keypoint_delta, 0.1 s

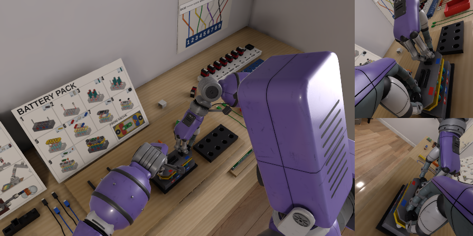R 55 770 577, 1 100 1, -71 1 -70, 16, tips 14 31 124, 25 62 126, 7 63 125, -10 40 60. L -34 770 487, -1 100 -1, -8 -1 -100, 16, tips 16 -32 124, 24 -63 126, 6 -63 125, -10 -40 59. Base. Camera 889, 2 73 68, 100 -3 0

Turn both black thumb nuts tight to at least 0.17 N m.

R501500500494500480505499515t504521493i497488496m499491496r500500498 L499500500493500518508500483t501480493i498512496m500509496r500499498
